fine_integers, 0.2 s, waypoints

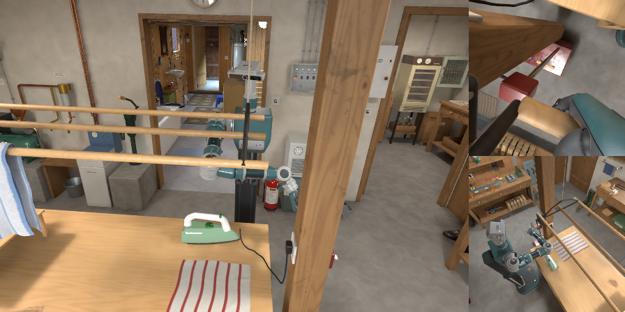R 445 313 220, 36 92 -18, 2 -20 -98, 61, tips 15 9 125, 21 85 126, 4 85 125, -12 85 121, -28 87 109. Camera 1446 15 939, -90 -6 -42, -8 100 2
44527,31260,21977,-17493,2452,-3384,6101,1466,873,12453,2122,8460,12561,354,8489,12507,-1229,8485,12139,-2760,8675,10893

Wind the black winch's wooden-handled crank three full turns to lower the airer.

42848,27592,23171,-17975,2717,-3351,6168,1472,869,12452,2118,8480,12561,358,8495,12503,-1225,8491,12134,-2746,8664,10885
